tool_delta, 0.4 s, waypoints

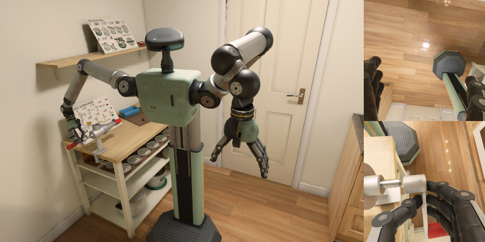R -732 741 1355, 36 86 -37, -54 -13 -83, 0, tips 0 -10 144, 23 9 146, 0 8 146, -23 7 146. L 147 397 547, 0 100 0, -91 0 42, 126, tips 0 76 145, 23 -74 147, 0 -74 147, -23 -74 147. Base. Camera 886, -2 42 91, 100 5 0

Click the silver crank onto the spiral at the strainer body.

R501496500499500501499t500532480i500479489m500479489r500474485 L500499500 B500500500
